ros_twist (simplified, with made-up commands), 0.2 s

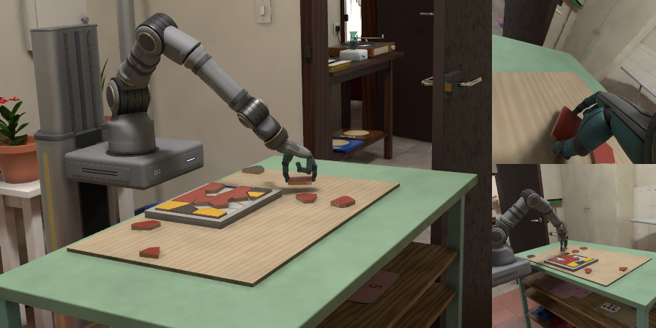R 555 66 44, -6 19 -98, 92 40 2, 35, tips 13 6 105, 13 71 105, 6 37 57. Base. Camera 1461 -1658 552, -51 83 -23, 85 52 -4

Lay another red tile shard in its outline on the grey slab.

twist: {linear: {x: -0.188, y: -0.144, z: 0.061}, angular: {x: 0.00, y: -0.04, z: 1.47}}
gripper: {position: 0.020}
thumb: {thumb_x: 0.000, thumb_y: 0.000, thumb_z: 0.000}
index: {index_x: 0.000, index_y: 0.000, index_z: 0.000}
middle: {middle_x: 0.000, middle_y: 0.000, middle_z: -0.008}
cmd_vel: {linear: {x: 0.000, y: 0.000}, angular: {z: 0.00}}
